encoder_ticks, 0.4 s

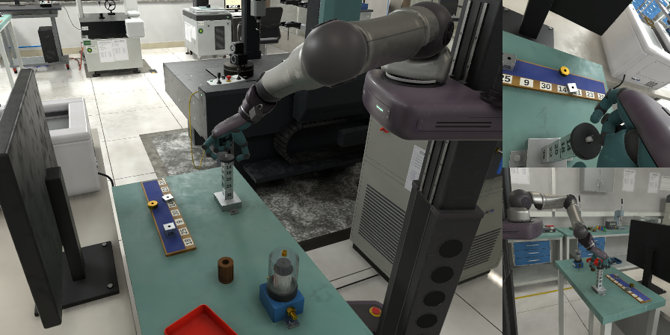R joints -45 90 -62 120 146 59 -89, 491 -64 985, 0 0 -100, 99 -14 0, 33, tips 15 14 108, 15 80 109, 7 43 69, -10 41 60, -22 40 54. Torso joints 919. Base. Camera 455 854 1455, -3 -88 -47, -100 3 1
1534,3072,1339,3411,3708,2722,1032,33,15,14,108,15,80,109,7,43,69,-10,41,60,-22,40,54,919,0,0,2048

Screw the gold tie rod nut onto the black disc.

1533,3066,1334,3415,3700,2723,1034,33,15,14,108,15,80,109,7,43,74,-10,40,65,-22,40,57,919,0,0,2048
